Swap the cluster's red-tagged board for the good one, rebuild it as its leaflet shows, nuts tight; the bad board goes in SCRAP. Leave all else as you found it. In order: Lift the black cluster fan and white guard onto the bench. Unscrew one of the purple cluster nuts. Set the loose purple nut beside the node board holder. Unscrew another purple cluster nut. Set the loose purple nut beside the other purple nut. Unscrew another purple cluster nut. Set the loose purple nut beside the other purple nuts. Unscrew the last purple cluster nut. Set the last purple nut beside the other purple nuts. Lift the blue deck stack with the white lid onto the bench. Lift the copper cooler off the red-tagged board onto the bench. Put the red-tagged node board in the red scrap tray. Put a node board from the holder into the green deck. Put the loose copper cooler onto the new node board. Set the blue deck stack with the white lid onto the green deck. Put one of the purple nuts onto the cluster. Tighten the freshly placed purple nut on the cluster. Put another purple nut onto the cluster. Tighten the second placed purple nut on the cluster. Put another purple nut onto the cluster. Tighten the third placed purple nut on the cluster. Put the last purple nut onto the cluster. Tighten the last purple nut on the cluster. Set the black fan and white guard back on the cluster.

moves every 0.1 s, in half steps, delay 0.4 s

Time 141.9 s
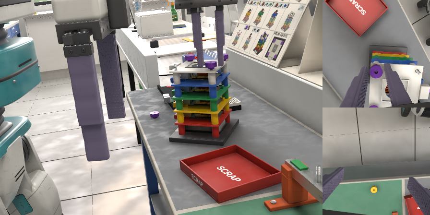C518 R480544370500600500505500600128e408468348 L524547470500600500406500533033e475486526

L500500500500616500500
L501500502500616500500
L500500500500616500500e498496501
L500500500502614499500
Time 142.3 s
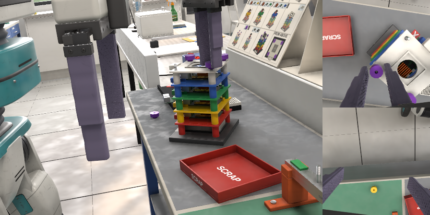C518 R479544370500600500505500600128e408468348 L524548470500600500464500593033e475486526

L500500500502614499500
L500502500500616500500
L500500500500616500500e500496503
L500500500500614500500
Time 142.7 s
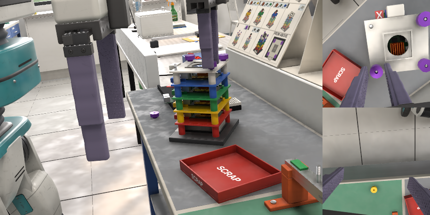C518 R479544370500600500505500600128e408468348 L524548470500600500549501587033e475487526

L500500500500614500500
L500502500500616500500
L500500500500616500500
L500500500500616500500e498494501
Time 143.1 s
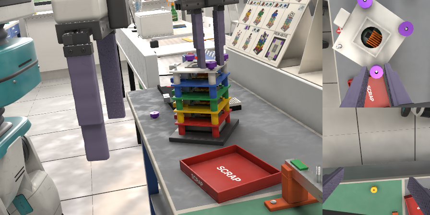C518 R480544370500600500505500600128e408468348 L524548470500600500598500519033e475487526

L500500500500614500500
L502498499499614498500
L500500500499608498500
L500500500500568500500
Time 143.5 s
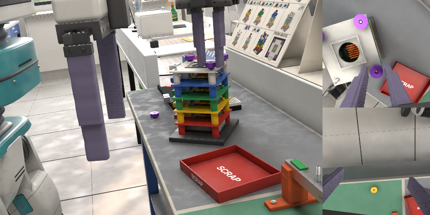C518 R480544370500600500505500600128e408468348 L524548470500600500578500437033e475488526

hold
hold
L500500500500500500500
hold
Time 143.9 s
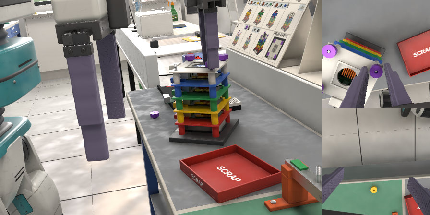C518 R479544370500600500505500600128e408468348 L524548470500600500505500400033e475487526

hold
hold
hold
L500502500
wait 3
L500500500500500500488
